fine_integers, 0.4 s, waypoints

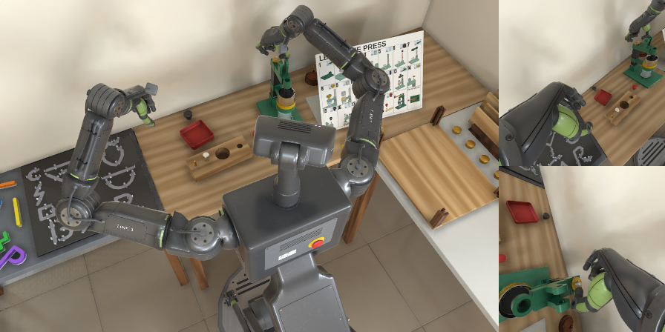R 604 -256 268, 8 -19 -98, 76 64 -7, 24, tips 16 20 107, 17 73 108, 6 44 72, -10 39 63, -21 39 58. L 398 225 411, -6 -25 -97, -96 26 -1, 35, tips 16 -21 125, 21 -72 125, 5 -72 125, -13 -72 122, -27 -75 109. Base. Camera -429 274 1309, 52 -21 -83, -41 -91 -3
60427,-25564,26776,12496,27093,-2123,2385,1638,1966,10662,1704,7342,10788,623,4359,7216,-984,3925,6279,-2119,3923,5762,39848,22515,41131,17763,-23311,2400,3539,1560,-2137,12464,2090,-7189,12514,453,-7165,12544,-1278,-7198,12151,-2739,-7476,10871,0,0,0

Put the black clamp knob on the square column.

60183,-24762,30609,12492,27093,-2115,2384,1627,1917,10679,1722,7322,10781,623,4344,7345,-981,3932,6465,-2126,3940,5928,39829,22579,41127,17756,-23304,2418,3594,1553,-2148,12465,2095,-7275,12528,450,-7175,12548,-1272,-7179,12192,-2731,-7482,10868,0,-9,2
